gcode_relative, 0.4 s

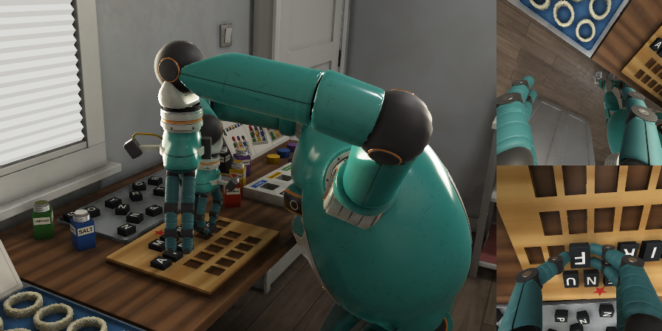R 360 -22 52, 0 0 -100, 51 86 0, 25, tips 0 -21 145, 12 22 146, -12 22 146. L 372 403 257, 0 0 -100, 0 -100 0, 126, tips 0 75 145, 12 -74 147, -12 -74 147. Base. Camera 293 1153 606, -2 -95 -32, -100 2 2

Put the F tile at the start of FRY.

T1 G91 G1 X5.0 Y-4.3 Z-8.6 A0.0 B0.0 C0.0 S10.7
